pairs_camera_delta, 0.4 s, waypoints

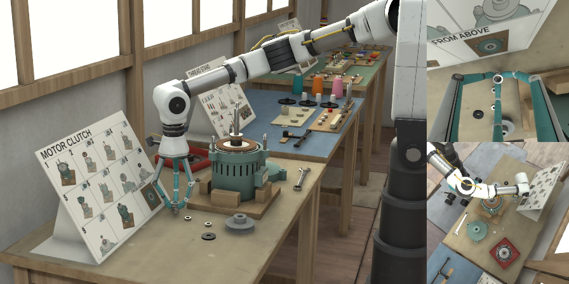R -107 173 1686, 0 96 29, 88 -14 45, 18, tips 0 -16 199, 13 8 199, -13 8 199. Base. Camera 696, 1 -96 -29

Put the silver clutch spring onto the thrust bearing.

position x=+20 y=-160 z=-36 rotation rx=-0.1 ry=-0.6 rz=+0.1 grip=-15 thumb thumb_x=+0 thumb_y=+10 thumb_z=-3 index index_x=-14 index_y=-8 index_z=-6 middle middle_x=+14 middle_y=-8 middle_z=-6 | base forward=+0 left=+0 turn_left=+0.0
